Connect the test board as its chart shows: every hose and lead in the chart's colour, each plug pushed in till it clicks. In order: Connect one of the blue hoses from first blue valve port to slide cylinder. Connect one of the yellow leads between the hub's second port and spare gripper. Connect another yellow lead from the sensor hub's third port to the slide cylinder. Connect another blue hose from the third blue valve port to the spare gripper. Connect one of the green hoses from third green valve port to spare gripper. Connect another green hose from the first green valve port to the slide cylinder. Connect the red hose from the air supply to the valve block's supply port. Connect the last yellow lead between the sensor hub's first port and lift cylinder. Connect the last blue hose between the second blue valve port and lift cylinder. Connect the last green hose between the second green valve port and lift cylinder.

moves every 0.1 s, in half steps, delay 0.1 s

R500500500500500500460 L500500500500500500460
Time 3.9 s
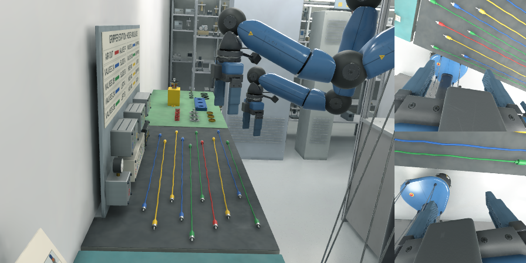C517 R560607601500600500470500595094e630563565 L522558490500600500470500595094e596525475

R497496486500502504460 L510508488498498507460
R491492465498504511460 L527520469495496515460
R487490443496506518500 L543528450493494522500
R485486431496506523500 L556534437492494524500
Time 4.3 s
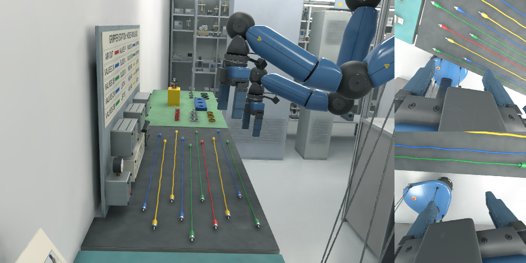C517 R558605594492600499473499596084e635563563 L527562485490599497467500595078e605536472

R485484425496506525460 L561538433491492521460
R482486423496508525460 L561538433488492515460
R481486426494508525469 L559538434487492516500
R480486429494508525500 L557540434488492519500
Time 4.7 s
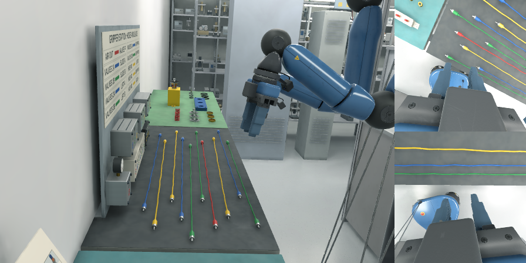C517 R555603579476597497478497598034e643563560 L539569471477597489463502593028e620548467

R480486429494508525500 L557540434489492521500
R481486426494506525500 L559538434489492521500
R483484425494506525500 L559536435489492523500
R483484425494508525500 L559536434489492523500
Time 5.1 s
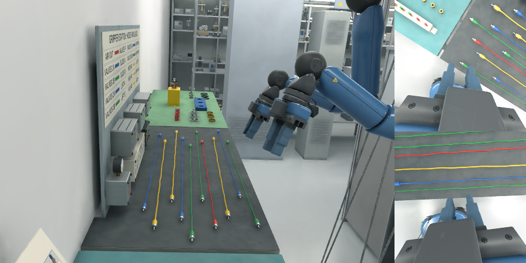C517 R550599560456589496485497599024e655561562 L553579455461589478456502590024e649561461

R481484426494508525500 L559538434489492523500
R482484428496508525500 L559538434489492521500
R482484428496508525500 L559536435489492521500
R482484428494506525500 L559536435489492523500
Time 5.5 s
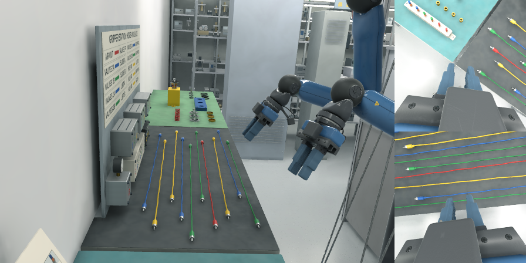C517 R547596546441581497491498600024e658560567 L565586442449581470451502587024e668563459

R483486438495504521500 L551530443491492521500
R489488453497504516500 L540522458493494515500
R493492470497504510500 L523514475495496508500
hold
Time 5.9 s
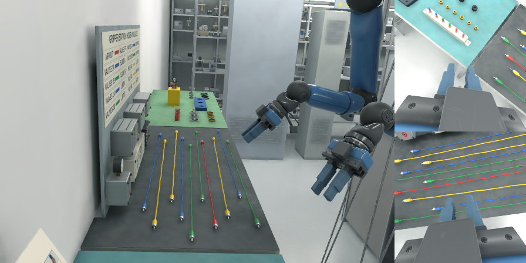C517 R544593533430571497496499600024e655561572 L575592431441571463447500585024e688561461

R497500499
L498500501500500500500
hold
hold
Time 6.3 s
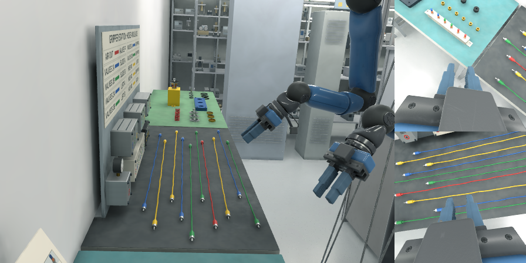C517 R543593533430571497496500600024e655561572 L575593430440571462446500584024e689561462

B502498499
B507492495
B513484489
B519476485
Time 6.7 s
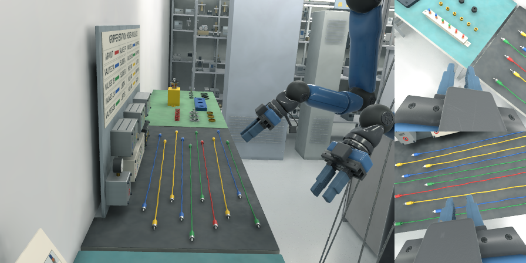C517 R541592537429571499498500600024e652561575 L571593433439571463448500585024e685561464

B525469481
B530463477
B533458473
B535455472
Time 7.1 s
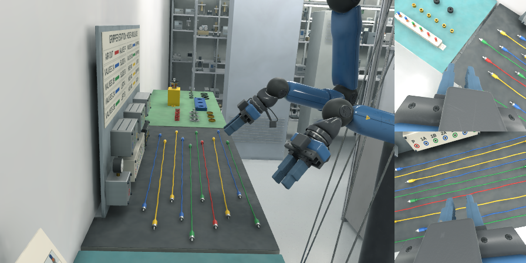C517 R525593558430571503505500600024e639561588 L548593453437571467454500589024e664561475

B536453471
B537453470
B536454470
B534457472
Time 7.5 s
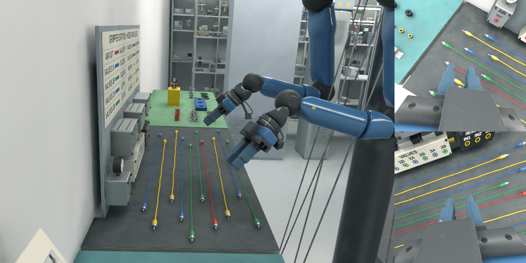C517 R510593583430571509513500599024e628561601 L524593477435571472461500592024e645561487

B531461475
B528466479
B523472482
B517479486
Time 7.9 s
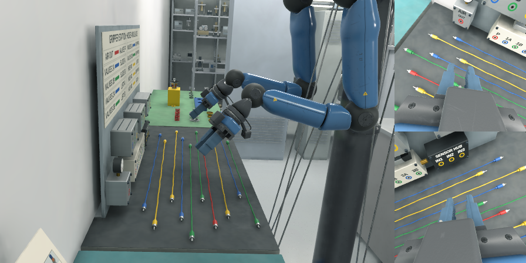C517 R497593608431571514520500598024e616561617 L504593500433571477468501595024e624561502

B510487492
hold
hold
L506498493
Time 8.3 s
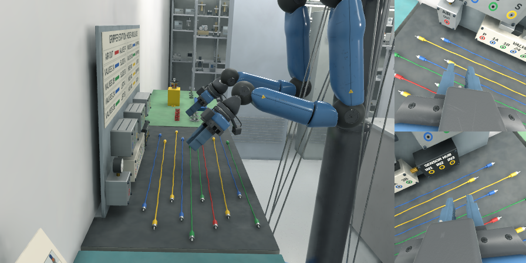C517 R494593615431571515522501598024e612561623 L498593507433571478470501595024e617561508

hold
hold
hold
hold
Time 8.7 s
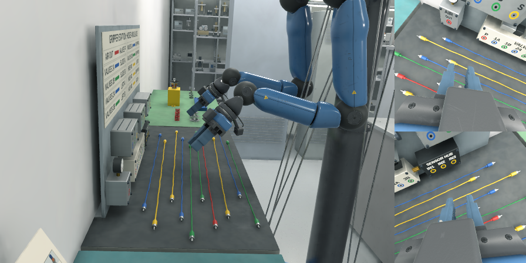C517 R495593614431571515522500598024e612561623 L499593506433571479470500595024e617561508

hold
hold
hold
R490500514500510500500 L492500490501490502500
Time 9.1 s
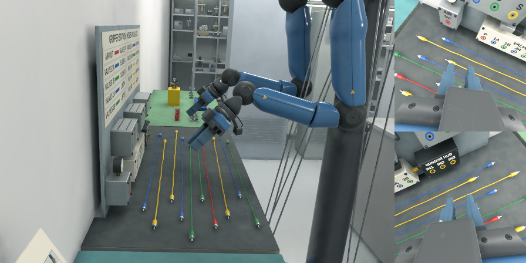C517 R495593614431571515522500598024e612561623 L499593507433571479470500595024e617561508

R479500531500522500500 L480500482501478502500
R471502543498528501500 L472500476503470501500
R467502549498532501500 L469502473503464501500
R469502548501534502500 L470502471503462501500
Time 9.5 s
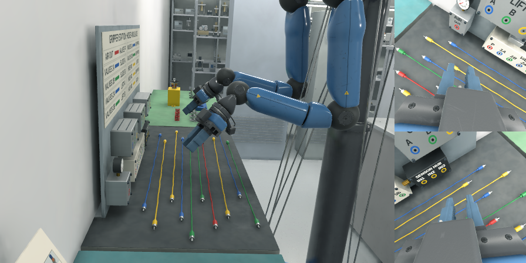C517 R490593621434571526538501592024e607562621 L495593502437570468453498588024e612562508

R470500545501534502500 L474500469501464504500
R470500547498534501500 L474500471501464504500
R471498549498534501500 L474500471503464503500
R470500547501534502500 L473500472503464503500
